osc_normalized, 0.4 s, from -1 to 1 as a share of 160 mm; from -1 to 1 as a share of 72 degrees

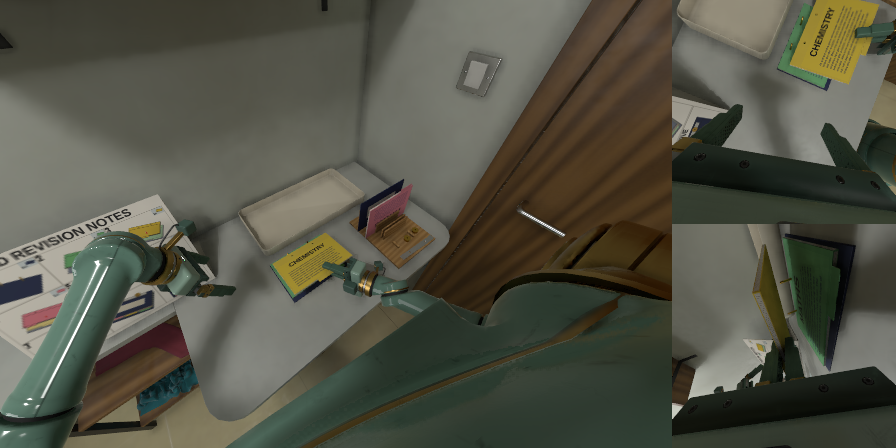R 412 -190 74, 84 51 -19, -21 -2 -98, 5. L 478 81 186, 15 -41 -90, -95 -30 -2, 110. Base. Head -31 50. Camera 109 -40 681, 55 -33 -77, -51 -86 0

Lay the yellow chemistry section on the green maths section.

[0.147, 0.029, -0.029, -0.001, 0.001, 0.007, 1.00, 0.000, 0.000, 0.000, 0.000, 0.000, 0.000, -1.00, 0.000, 0.000, 0.000, 0.000, 0.000]
